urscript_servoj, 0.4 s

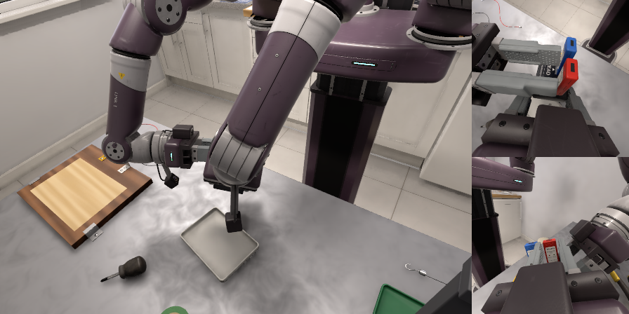R joints 13 80 4 68 -130 -103 0, 421 -101 183, -47 88 -10, 80 47 36, 33. L joints -22 63 14 63 -142 -59 18, 450 -92 127, -37 -42 -83, -41 88 -26, 64. Torso joints 850. Camera 740 154 541, -58 -45 -68, -53 84 -10
servoj([0.2270, 1.4032, 0.0672, 1.1833, -2.2677, -1.7894, -0.0073]) # right
rq_move(166) # right
servoj([-0.3789, 1.0989, 0.2359, 1.1051, -2.4866, -1.0283, 0.3054]) # left
rq_move(82) # left
set_torso([0.850])

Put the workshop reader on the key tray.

servoj([0.2504, 1.3028, 0.0606, 1.2438, -2.2831, -1.8459, 0.0671]) # right
servoj([-0.3176, 1.1461, 0.2339, 1.0789, -2.3886, -1.0373, 0.3805]) # left
rq_move(109) # left
